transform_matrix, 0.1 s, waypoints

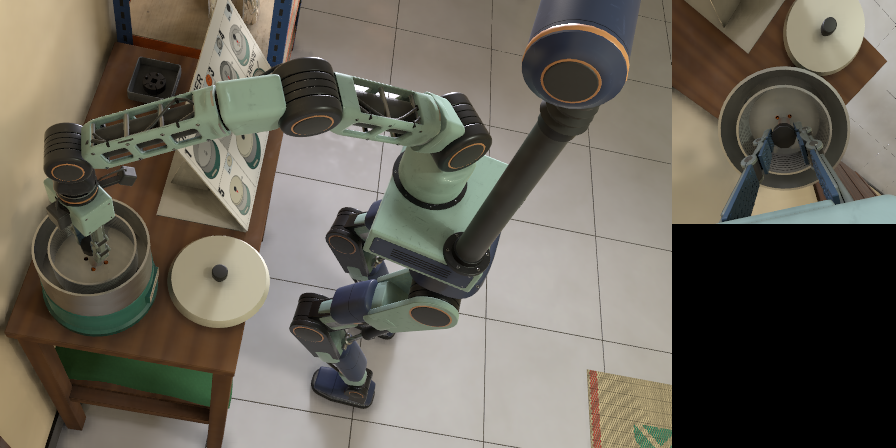R 549 374 175, 0 -1 -100, -92 39 0, 36. Base. Camera 122 874 1375, 3 -52 -86, -93 -33 17
matrix: -0.392 -0.920 -0.001 0.549 -0.920 0.392 -0.006 0.374 0.006 -0.002 -1.000 0.175; gripper: 0.036
base: 0.000 0.000 0.000

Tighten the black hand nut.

matrix: -0.384 -0.923 -0.001 0.550 -0.923 0.384 -0.007 0.374 0.006 -0.002 -1.000 0.174; gripper: 0.000
base: 0.000 0.001 0.000
